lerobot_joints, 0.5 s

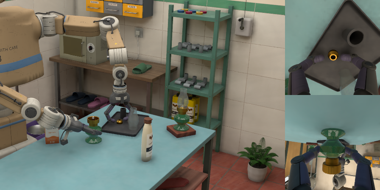R joints 74 -4 -116 44 -1 30 -14, 483 139 787, 5 88 -47, -100 6 0, 61, tips 0 -39 146, 0 38 146. L joints 96 37 -119 81 -64 7 19, 440 343 746, 0 0 -100, 44 90 0, 39, tips 0 28 130, 0 -28 131. Torso joints 424. Base. Camera 1715 -988 1542, -61 71 -34, 75 66 3
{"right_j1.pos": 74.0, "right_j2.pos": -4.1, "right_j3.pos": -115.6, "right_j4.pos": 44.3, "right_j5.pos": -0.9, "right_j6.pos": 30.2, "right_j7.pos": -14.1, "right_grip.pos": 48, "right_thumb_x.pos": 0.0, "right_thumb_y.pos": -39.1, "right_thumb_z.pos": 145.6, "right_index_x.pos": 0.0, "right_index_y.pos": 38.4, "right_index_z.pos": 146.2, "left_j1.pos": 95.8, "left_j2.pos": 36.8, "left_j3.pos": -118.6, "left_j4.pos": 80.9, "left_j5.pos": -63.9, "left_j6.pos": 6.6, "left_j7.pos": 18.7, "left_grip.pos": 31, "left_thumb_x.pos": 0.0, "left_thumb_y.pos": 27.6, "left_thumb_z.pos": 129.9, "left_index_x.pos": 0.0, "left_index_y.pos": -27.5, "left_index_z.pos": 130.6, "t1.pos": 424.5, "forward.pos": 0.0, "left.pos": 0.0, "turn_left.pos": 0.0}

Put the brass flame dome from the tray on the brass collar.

{"right_j1.pos": 73.9, "right_j2.pos": -4.1, "right_j3.pos": -115.6, "right_j4.pos": 44.2, "right_j5.pos": -0.9, "right_j6.pos": 30.3, "right_j7.pos": -14.1, "right_grip.pos": 37, "right_thumb_x.pos": 0.0, "right_thumb_y.pos": -3.4, "right_thumb_z.pos": 134.6, "right_index_x.pos": 0.0, "right_index_y.pos": -11.0, "right_index_z.pos": 126.2, "left_j1.pos": 95.4, "left_j2.pos": 36.9, "left_j3.pos": -118.6, "left_j4.pos": 80.8, "left_j5.pos": -63.6, "left_j6.pos": 6.3, "left_j7.pos": 18.5, "left_grip.pos": 30, "left_thumb_x.pos": 0.0, "left_thumb_y.pos": 27.4, "left_thumb_z.pos": 129.5, "left_index_x.pos": 0.0, "left_index_y.pos": -27.8, "left_index_z.pos": 130.7, "t1.pos": 424.6, "forward.pos": 0.0, "left.pos": 0.0, "turn_left.pos": 0.0}
